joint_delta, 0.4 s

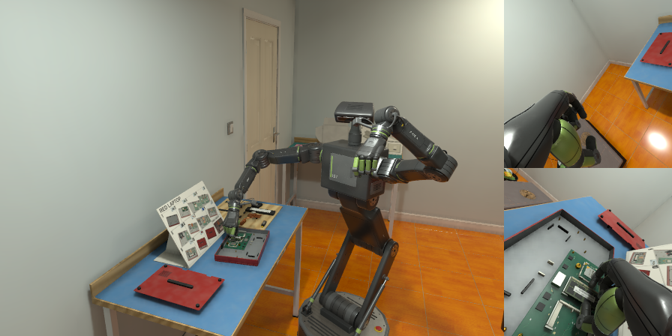R joints 75 57 -105 77 -64 26 144, 543 -306 22, 1 8 -100, 80 60 5, 14, tips 17 27 106, 17 67 108, 7 45 63, -10 42 56, -22 42 51. L joints 125 59 -81 88 86 -99 32, 482 357 504, -1 1 -100, -100 -9 1, 18, tips 17 -23 106, 17 -70 108, 6 -43 74, -10 -40 66, -22 -39 60. Torso joints 449. Base. Camera 1489 998 877, -60 -74 -29, -78 63 0

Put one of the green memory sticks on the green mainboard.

R482487525465538533461486t501505498i501496497m500499501r500500500l500500500 L500500500500500500500501t500500501i500500500m500500500r500500500l500500500 B500500500
